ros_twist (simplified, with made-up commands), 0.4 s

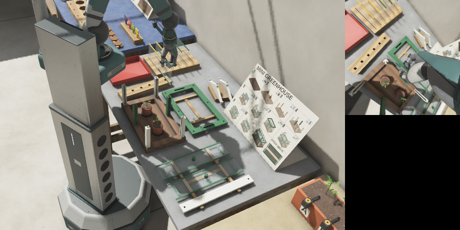R 254 -205 260, -53 26 -81, 72 -36 -59, 0, tips 20 60 114, 23 65 94, 5 68 99. Base. Camera -870 -1009 1233, 62 40 -68, 58 -82 5

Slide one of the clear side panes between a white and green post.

twist: {linear: {x: -0.059, y: -0.016, z: -0.035}, angular: {x: -0.01, y: 0.00, z: -0.08}}
gripper: {position: 0.000}
thumb: {thumb_x: 0.000, thumb_y: 0.000, thumb_z: 0.000}
index: {index_x: 0.000, index_y: 0.000, index_z: 0.000}
middle: {middle_x: 0.000, middle_y: 0.000, middle_z: 0.000}
cmd_vel: {linear: {x: 0.000, y: 0.000}, angular: {z: 0.000}}
